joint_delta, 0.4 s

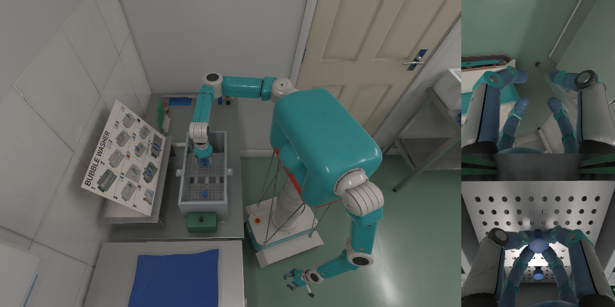R joints 79 49 -68 102 89 -91 -48, 454 -170 958, -1 0 -100, -45 89 1, 17, tips 0 -15 121, 15 0 122, 0 15 122, -15 0 122. L joints -12 24 -32 47 -36 6 -53, 176 371 413, 46 -15 -88, 57 80 16, 40, tips 0 27 123, 26 0 123, 0 -26 123, -26 0 123. Torso joints 441. Base. Camera 534 473 1883, -18 -56 -81, -95 32 -1

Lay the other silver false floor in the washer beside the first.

R453490476499449539496485t500525482i463500467m500462465r538500465 L500499501499500501499499t500500499i500500500m500500500r500500500 B500500500
